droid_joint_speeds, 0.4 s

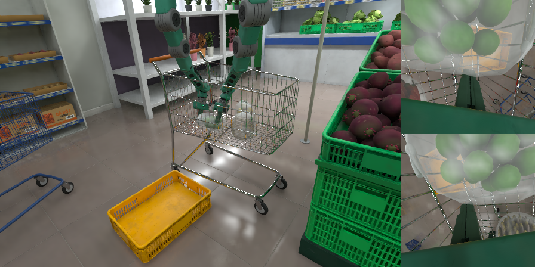R joints -46 2 18 29 46 -69 -31, 166 67 604, -35 20 -92, 91 -14 -38, 0. L joints 2 -1 14 31 29 -83 -92, 202 225 576, -43 -9 -90, -84 39 37, 0. Torso joints 418. Base. Camera -1009 -610 1220, 73 51 -45, 54 -84 -7

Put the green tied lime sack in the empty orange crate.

[0.00, 0.00, 0.00, 0.00, 0.00, 0.00, 0.00, 1.00, 0.00, 0.00, 0.00, 0.00, 0.00, 0.00, 0.00, 1.00, 0.000, 0.000, 0.000, 0.000]
